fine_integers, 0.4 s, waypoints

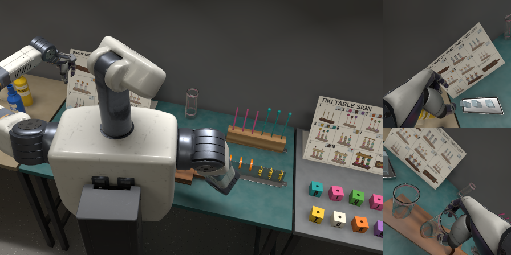R 449 -49 175, 0 -1 -100, 99 -13 0, 51, tips 14 11 124, 24 77 126, 6 76 126, -11 43 55, -22 42 50. L 650 303 313, 0 0 -100, -97 25 0, 27, tips 15 -18 124, 15 -76 126, 6 -43 75, -10 -40 66, -21 -39 59. Base. Camera -574 -132 1281, 70 -5 -71, 0 -100 7
44862,-4920,17454,23540,20746,-60,5071,1434,1052,12415,2355,7654,12571,576,7592,12558,-1053,4268,5547,-2212,4190,5048,65028,30303,31272,19233,-24826,-55,2660,1482,-1791,12437,1500,-7555,12555,610,-4346,7464,-983,-4034,6611,-2131,-3894,5939,0,0,0

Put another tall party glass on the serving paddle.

44895,-4916,16424,23535,20745,-47,3574,1508,2946,12157,2279,6763,12438,605,6708,12330,-1031,4250,5554,-2146,4142,5093,65003,30308,31286,19235,-24828,-53,2640,1466,-1814,12460,1490,-7570,12556,603,-4277,7395,-989,-4040,6555,-2066,-3897,5952,-1,-1,-2
